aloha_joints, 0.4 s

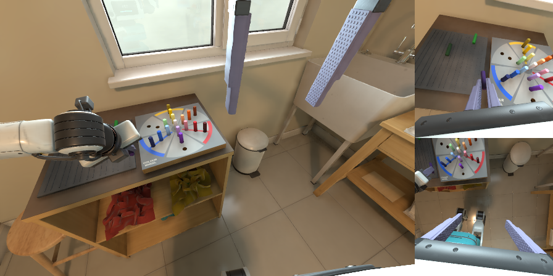R joints 148 35 -109 102 -41 98 -117, 342 -147 324, 0 0 -100, 0 -100 0, 128. L joints 97 46 -102 125 -127 82 -66, 508 194 71, 58 11 -81, 44 -88 19, 13. Torso joints 260. Base. Camera 150 -12 451, 70 -10 -71, -15 -99 0
[1.686, 0.802, -1.785, 2.173, -2.214, 1.439, -1.159, 0.10, 2.585, 0.610, -1.896, 1.783, -0.724, 1.710, -2.047, 1.00, 0.260, 0.000, 0.000, 0.000]

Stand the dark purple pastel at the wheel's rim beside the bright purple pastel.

[1.701, 0.748, -1.518, 1.907, -1.703, 1.364, -0.776, 0.07, 2.587, 0.607, -1.894, 1.774, -0.721, 1.717, -2.050, 1.00, 0.257, 0.000, 0.000, 0.000]
